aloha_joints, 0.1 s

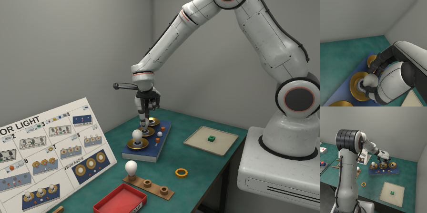R joints 2 31 106 -69 48 97, 654 -128 111, -1 0 -100, 38 -92 0, 34, tips 21 36 176, 33 90 178, 9 92 178, -14 60 80, -31 60 73. Torso joints 576. Base. Camera 151 775 594, 39 -84 -37, -91 -41 -1
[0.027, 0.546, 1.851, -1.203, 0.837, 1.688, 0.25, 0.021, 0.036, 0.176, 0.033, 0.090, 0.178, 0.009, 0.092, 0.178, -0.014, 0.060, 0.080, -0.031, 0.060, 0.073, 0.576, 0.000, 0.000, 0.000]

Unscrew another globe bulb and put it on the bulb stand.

[0.109, 0.466, 1.995, -1.354, 0.455, 1.643, 0.14, 0.022, 0.054, 0.173, 0.033, 0.083, 0.176, 0.009, 0.084, 0.175, -0.015, 0.062, 0.079, -0.031, 0.060, 0.072, 0.576, 0.000, 0.000, 0.000]
